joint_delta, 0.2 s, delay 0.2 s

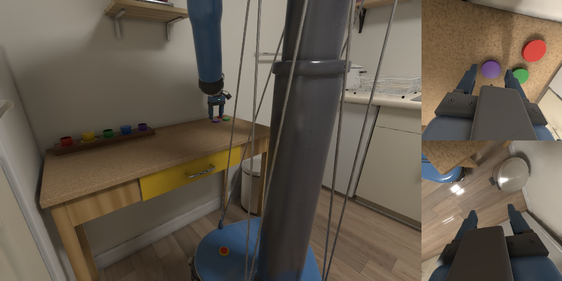R joints 22 -7 117 2 -104 -111, 382 -330 820, 10 0 -99, 99 -1 10, 70. L joints -25 22 75 -3 -94 42, 543 17 794, 8 2 -100, 30 -95 0, 63. Torso joints 672. Base. Camera -542 400 1078, 89 -29 -36, -31 -95 -2

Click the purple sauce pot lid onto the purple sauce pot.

L500496481500522502497
